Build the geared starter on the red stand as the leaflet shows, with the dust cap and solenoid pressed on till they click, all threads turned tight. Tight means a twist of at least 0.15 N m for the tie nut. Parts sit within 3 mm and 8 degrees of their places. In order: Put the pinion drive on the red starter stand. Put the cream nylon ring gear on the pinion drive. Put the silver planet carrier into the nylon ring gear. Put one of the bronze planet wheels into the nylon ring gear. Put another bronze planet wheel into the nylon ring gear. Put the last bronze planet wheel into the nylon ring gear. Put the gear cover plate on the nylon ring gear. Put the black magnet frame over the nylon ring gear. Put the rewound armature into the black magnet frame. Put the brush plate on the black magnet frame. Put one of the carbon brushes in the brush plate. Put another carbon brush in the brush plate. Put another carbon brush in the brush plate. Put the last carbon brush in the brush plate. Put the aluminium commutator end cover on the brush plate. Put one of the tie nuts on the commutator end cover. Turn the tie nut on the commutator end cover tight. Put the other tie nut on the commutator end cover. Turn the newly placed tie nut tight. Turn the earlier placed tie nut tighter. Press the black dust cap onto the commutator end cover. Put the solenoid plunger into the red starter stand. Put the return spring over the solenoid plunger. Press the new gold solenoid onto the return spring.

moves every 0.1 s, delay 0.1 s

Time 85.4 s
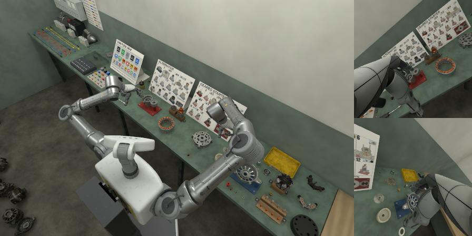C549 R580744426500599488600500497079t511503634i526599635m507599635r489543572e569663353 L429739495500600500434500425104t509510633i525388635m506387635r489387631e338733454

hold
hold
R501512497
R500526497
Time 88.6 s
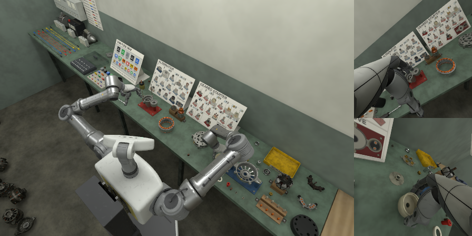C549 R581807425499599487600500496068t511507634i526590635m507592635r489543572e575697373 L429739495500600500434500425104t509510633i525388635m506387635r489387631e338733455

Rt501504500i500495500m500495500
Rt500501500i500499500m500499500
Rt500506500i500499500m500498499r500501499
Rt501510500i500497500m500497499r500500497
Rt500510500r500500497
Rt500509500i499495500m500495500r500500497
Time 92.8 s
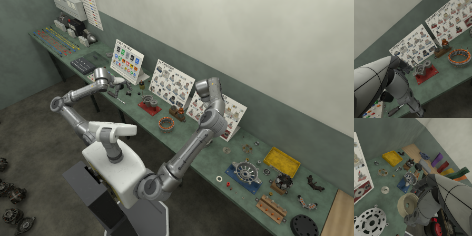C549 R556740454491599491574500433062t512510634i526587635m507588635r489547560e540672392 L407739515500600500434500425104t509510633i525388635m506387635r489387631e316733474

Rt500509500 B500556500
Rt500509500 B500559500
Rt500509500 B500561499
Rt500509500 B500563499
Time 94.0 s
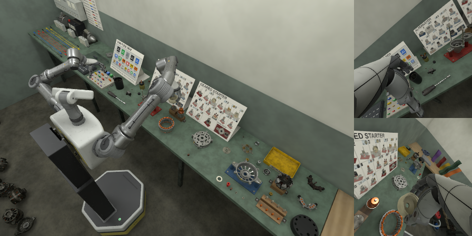C549 R495740508491599491574500432062t512509634i526587635m507588635r489547560e479672445 L347739569500600500433500426104t509510633i525388635m506387635r489387631e255733530

Rt500509500 B500561499
Rt500510500 B500558499
Rt500509499 B500555500
Rt500509499 B500552500
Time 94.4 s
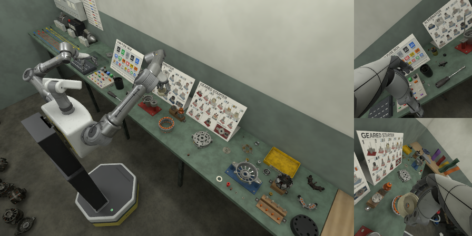C549 R475740526492599491574500432062t512510634i526587635m507588635r489547560e459672463 L327739588500600500433500426104t509510633i525388635m506387635r489387631e236733548

Rt500509499 B500549499
Rt500509500 B500545500
Rt500509500 B500540500
Rt500509500 B500536500
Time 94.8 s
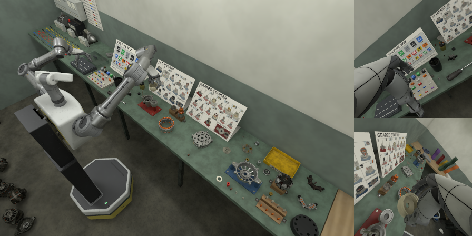C549 R458740542491599491574500432062t512509634i526587635m507588635r489547560e440672481 L309739604500600500433500426104t509510633i525388635m506387635r489387631e217732566

Rt500509500 B500532499
Rt500509500 B500527499
Rt500509500 B500521500
Rt500509500 B500516500
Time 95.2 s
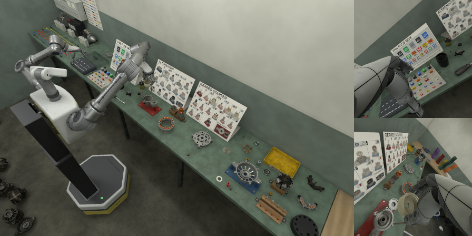C549 R449740550492599491573500432062t512509634i526587635m507588635r489547560e433672487 L301739612500600500433500426104t509510633i525388635m506387635r489387631e209732573

Rt500509500 B500511500
Rt500509500 B500506500
Rt500509500
Rt500509499
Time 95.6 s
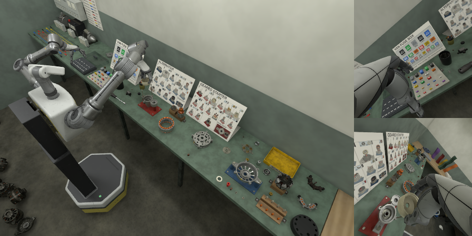C549 R445740553491599491573500432062t512509634i526587635m507588635r489547560e429672491 L297739615500600500433500426104t509510633i525388635m506387635r489387631e205732576

Rt500509499
Rt500509500
Rt500509500
Rt500509500
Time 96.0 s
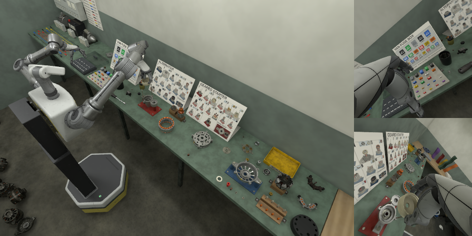C549 R445740553491599491573500432062t512510634i526587635m507588635r489547560e429672491 L297739615500600500433500426104t509510633i525388635m506387635r489387631e205733576

Rt500509500
Rt500509500m500496500
Rt500509500
Rt500509500
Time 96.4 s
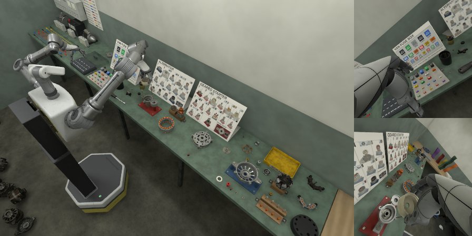C549 R445740553491599491573500432062t512510634i526587635m507588635r489547560e429672491 L297739615500600500433500426104t509510633i525388635m506387635r489387631e205733576

R499506498t500509499
R499518497t500509499
R500529497t500509499
R500535497t500509500
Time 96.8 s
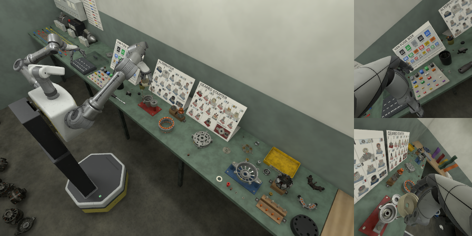C549 R445744553491599491573500432062t512510634i526587635m507589636r489547560e430674491 L297739615500600500433500426104t509510633i525388635m506387635r489387631e205733576

R500539498t500509500
R499539498t500509500
R500538498t500509500
R500537498t500509500
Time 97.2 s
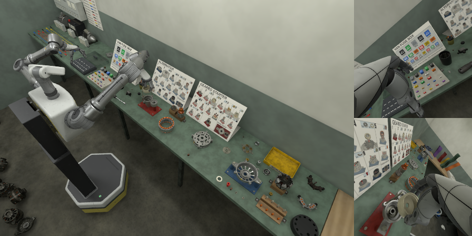C549 R445761553491599491573500432062t512510634i526587635m507589636r489547560e433682494 L297739615500600500433500426104t509510633i525388635m506387635r489387631e205733576

R500534498t500509500
R500527498t500509500e500515509
R500517499t500509499
Rt500509499
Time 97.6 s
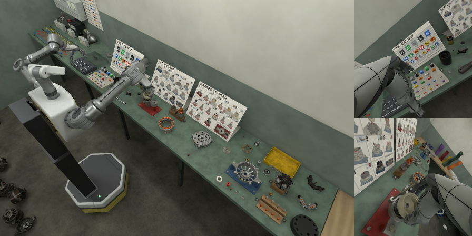C549 R445777553491599490573500432062t512510634i526587635m507589636r489547560e434690497 L297739615500600500433500426104t509510633i525388635m506387635r489387631e205733576

R499500498t500509499
Rt500509500
Rt500509500
R501500498499500501500t500509500
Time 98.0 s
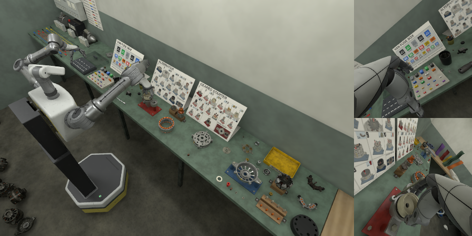C549 R445778553491599491573500432062t512510634i526587635m507589636r489547560e434690497 L297739615500600500433500426104t509510633i525388635m506387635r489387631e205733576

R502502498498500502500t500509500
R501504498t500509500
R500505498t500509500
R500505498500500500500t500509500
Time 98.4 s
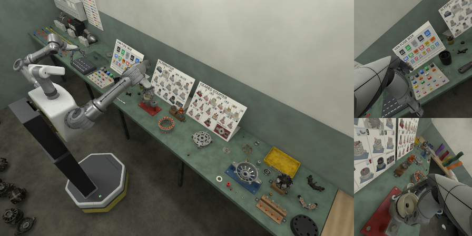C549 R445780553490599489573500432062t512510634i526587635m507589636r489547560e435692498 L297739615500600500433500426104t509510633i525388635m506387635r489387631e205733576

R500504499t500509500
R500504499t500509500
R500505498t500509499
R500504498t500509499
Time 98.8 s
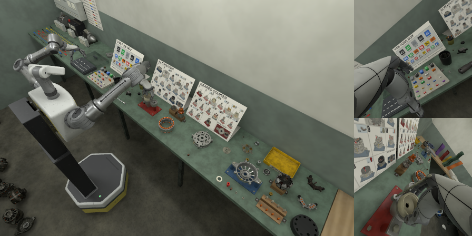C549 R445782553490599489573500432062t512510634i526587635m507589636r489547560e435694499 L297739615500600500433500426104t509510633i525388635m506387635r489387631e205733576

Rt500509500
Rt500509500
Rt500509500
Rt500509500
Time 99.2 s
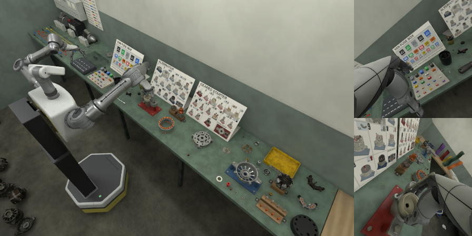C549 R445783553490599489573500432062t512510634i526587635m507589636r489547560e435694499 L297739615500600500433500426104t509510633i525388635m506387635r489387631e205733576

Rt500505500i500498500m500498500
Rt500500499i500499500m500499500
Rt500499500i500501500m500501500
hold
Rt500500501i500502500m500502500
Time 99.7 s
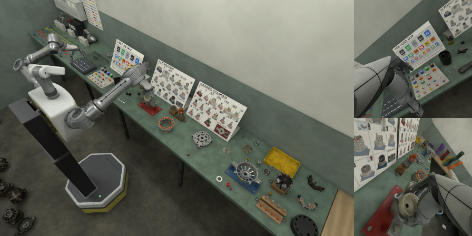C549 R445783553490599489573500432065t512508634i526588635m507589636r489547560e435694499 L297739615500600500433500426104t509510633i525388635m506387635r489387631e205733576

Rt500499500i500502500m500502500
Ri500505500m500504500r500498505
Rt500500499
Rt500501500r500499506
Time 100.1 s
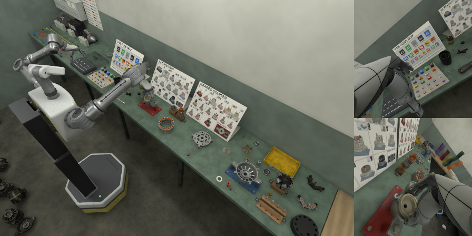C549 R445783553490599489573500432069t512507634i526591635m507593636r489545564e435694499 L297739615500600500433500426104t509510633i525388635m506387635r489387631e205733576

Ri500502500r500499505
Ri500502500r500499504
hold
Ri499503501
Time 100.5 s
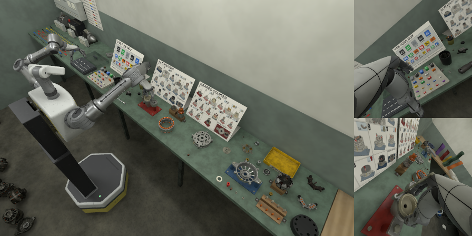C549 R445783553490599489573500432069t512508634i526592635m507594636r489544569e435694499 L297739615500600500433500426104t509510633i525388635m506387635r489387631e205733576

R501493498
R501480498
R500465498i500499500r500500501
R499454498
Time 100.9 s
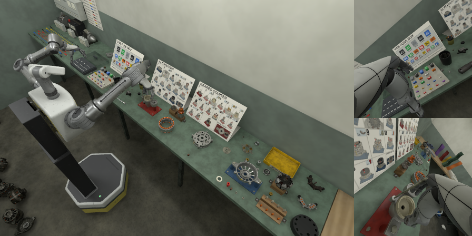C549 R445777553490599489573500432070t512508634i525595636m507594636r489544569e435692498 L297739615500600500433500426104t509510633i525388635m506387635r489387631e205733576

R499448499r500500502
R500446499
R499449500499497500500
R496455502499491500500e487477496
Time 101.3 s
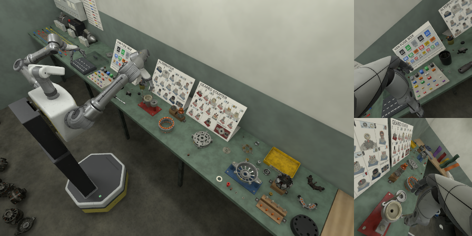C549 R445754553490599489574500433070t512508634i525594636m507594636r489544571e433681493 L297739615500600500433500426104t509510633i525388635m506387635r489387631e205733576

R493467504500486500500t501503500i500499500m500496500e488480497
R491481505500483500500t501505500i500497499m500495499e491486497
R490491505500482500500m500495499
R490496506501481500500t501504500i500496500m500497500
